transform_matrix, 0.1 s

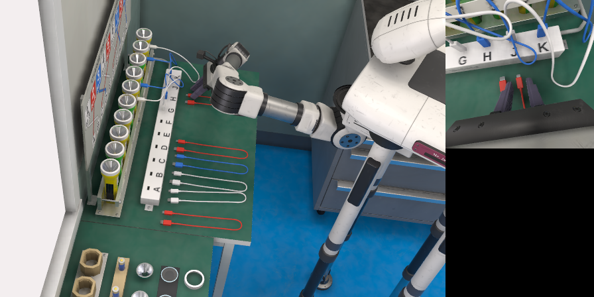R 789 -57 802, 47 31 -82, 55 -84 -1, 28. Base. Camera 24 1297 2285, 28 -60 -75, -84 -53 12
matrix: 0.692 0.545 0.473 0.789 0.447 -0.838 0.313 -0.057 0.567 -0.005 -0.824 0.802; gripper: 0.028
base: 0.000 0.000 0.000

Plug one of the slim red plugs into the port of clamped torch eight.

matrix: 0.697 0.538 0.473 0.792 0.446 -0.843 0.302 -0.055 0.561 0.000 -0.828 0.795
